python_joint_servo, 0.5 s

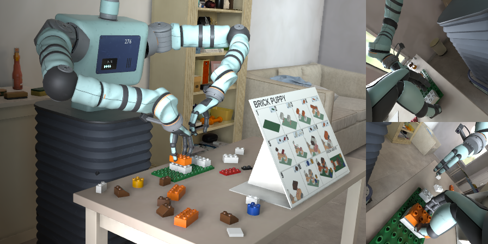R joints 67 48 -73 103 97 -52 -11, 447 -41 51, 3 -1 -100, 6 100 0, 26, tips 13 18 104, 18 56 105, 4 56 105. L joints 89 65 -97 117 118 -37 -31, 401 105 102, 0 0 -100, 6 100 0, 42, tips 13 -12 105, 18 -67 106, 4 -67 106. Torso joints 215. Base. Camera 1331 -1106 467, -62 75 -22, 76 65 5
right.servo_j([1.175, 0.835, -1.269, 1.795, 1.685, -0.908, -0.189])
right.gripper.move(0.026)
right.move_thumb(0.013, 0.018, 0.104)
right.move_index(0.018, 0.056, 0.105)
right.move_middle(0.004, 0.056, 0.105)
left.servo_j([1.553, 1.141, -1.701, 2.041, 2.059, -0.637, -0.547])
left.gripper.move(0.042)
left.move_thumb(0.013, -0.012, 0.105)
left.move_index(0.018, -0.067, 0.106)
left.move_middle(0.004, -0.067, 0.106)
torso.move(0.215)
base.move(0.000, 0.000, 0.000)

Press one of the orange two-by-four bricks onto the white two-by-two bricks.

right.servo_j([1.179, 0.818, -1.256, 1.747, 1.808, -0.949, -0.328])
right.gripper.move(0.011)
right.move_thumb(0.014, 0.044, 0.096)
right.move_index(0.017, 0.040, 0.100)
right.move_middle(0.004, 0.048, 0.102)
